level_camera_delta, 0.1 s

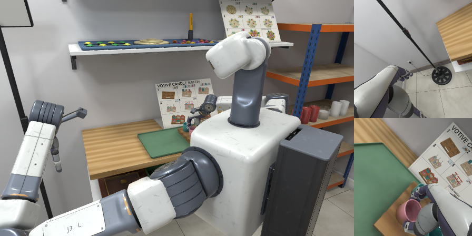R 106 611 1261, 0 100 1, -60 -1 80, 46, tips 15 14 124, 24 75 125, 6 76 125, -10 42 56, -22 42 51. L -400 439 663, 0 100 0, 73 0 -68, 96, tips 15 12 123, 21 -106 124, 4 -106 125, -12 -107 122, -28 -104 102. Base. Camera 675, 1 39 92, 100 -2 0

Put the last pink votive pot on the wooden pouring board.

R500504500500500500485t501523495i498489498m500488497r500500501l501499501 L500500500 B500500500
